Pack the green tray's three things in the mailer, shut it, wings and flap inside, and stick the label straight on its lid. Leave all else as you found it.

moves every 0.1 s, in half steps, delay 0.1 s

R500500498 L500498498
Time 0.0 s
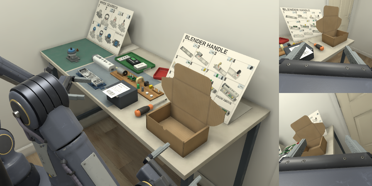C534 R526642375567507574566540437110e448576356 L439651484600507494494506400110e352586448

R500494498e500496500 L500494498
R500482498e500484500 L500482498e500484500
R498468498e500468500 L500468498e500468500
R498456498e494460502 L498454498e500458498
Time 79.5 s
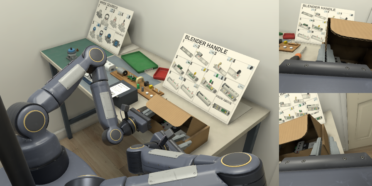C534 R538664418567535565560526424022e547609329 L513667469575495566566496425003e449616482

R527486482502486536500
R529486488500486536500
R532486494500484534500
R532486498500482532500
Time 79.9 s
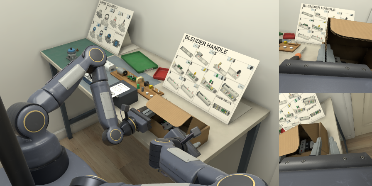C534 R545661415549550571558542430022e536595307 L513667469575495566566496425003e449616482

R532486500498480532500
R530488506498478528500
R525488511497480520500
R525486515499478518540
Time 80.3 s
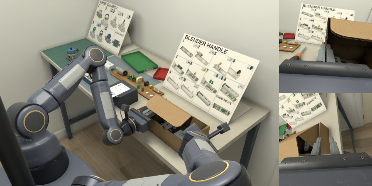C534 R552659416527560575558552437022e525579308 L513667469575495566566496425003e449616482

R527482519501474516540e468438580
R531482522501470514540e492470571
R527490523499466512540e517502555
R526492529499464510540e533522546
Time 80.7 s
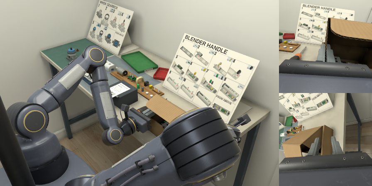C534 R559655421504561579564559451047e522572323 L513667469575495566566496425003e449616482

R524492533500462508540
R518492537502464508535
R514492543502462508500
R507494552502462508500
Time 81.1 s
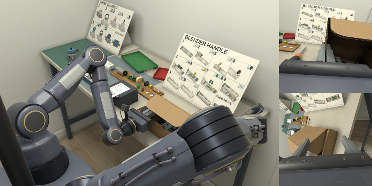C534 R564654429478561577572563470097e531580333 L513667469575495566566496425003e449616482

R494496564502464508500
R480498577500466508500
R465502588500470506500
R453508591500478506500
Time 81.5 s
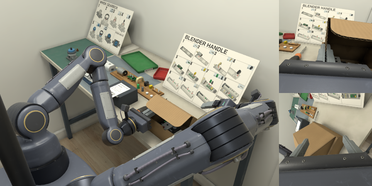C534 R561654445456558568573567489097e538592349 L513667469575495566566496425003e449616482

R444524579498482504500
R441538563498486504500
R456544533
R470542506
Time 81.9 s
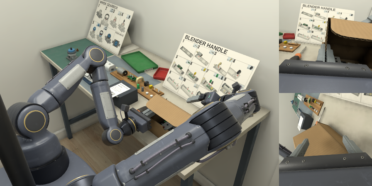C534 R550662458447558562572570496097e539599361 L513667469575495566566496425003e449616482

R484532493
R490520493 L498498500500498500519
R494510494
hold
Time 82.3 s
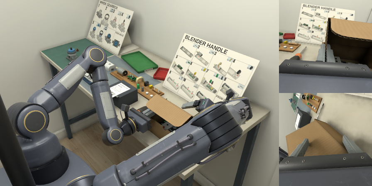C534 R547667457448557563572570496097e540600360 L513667469574495567567497425003e449616482

hold
hold
R498500498
L496498496
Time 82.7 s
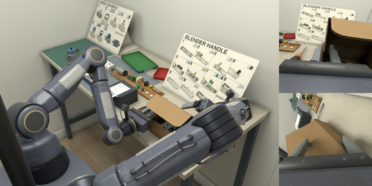C534 R547667457448557563572570496097e540600360 L513667469574495567567496426022e449616482

L481496487494500506500
L465494476489502513500
L448490473483504521500
L439486479481504525500
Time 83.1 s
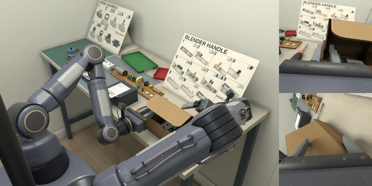C534 R547667457448557563571570496097e540600360 L507666465575507566566497425022e445612483

L440474497481508527500
L449462515483512527500e376378497
L465442514487514525500e362358470
L484426501487516521500e359364442
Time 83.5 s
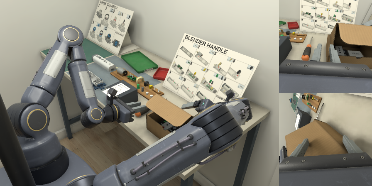C534 R547667457448557563571570496097e540600360 L496658466576529558560500420022e421588482

L511426475489516517500e398392432
L533434452493516514500e452426435
L552450431495516510500e506460458
L558472423496514504500
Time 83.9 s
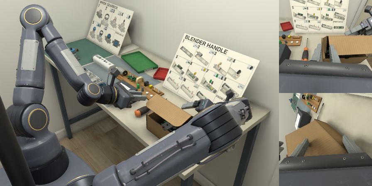C534 R547667457448557563572570496097e540600360 L502644458579541547551501414022e409571469

L562488418498512502500
L560496423498508502500
L562506422500508500500
L562514422500508500500
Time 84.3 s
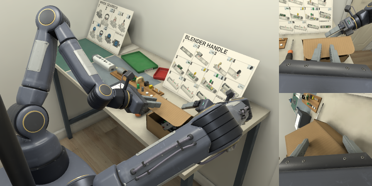C534 R547667457448557563572570496097e540600360 L516643441581542540544500410022e428575468

L554520435
L539522452500502500500
L523518473500502500500
hold
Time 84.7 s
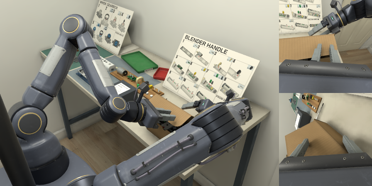C534 R547667457448557563572570496097e540600360 L525648430582543538542501409022e444581465

hold
hold
hold
hold
R496498498 L498500500500500498500
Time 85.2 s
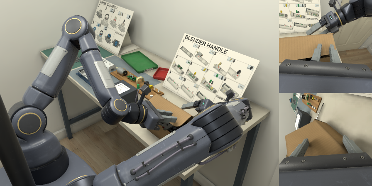C534 R547667457448557563572570496097e540600360 L525648430582543538542500409022e444581465

R494496496 L498504502
L502512500
L506520496
L510524495
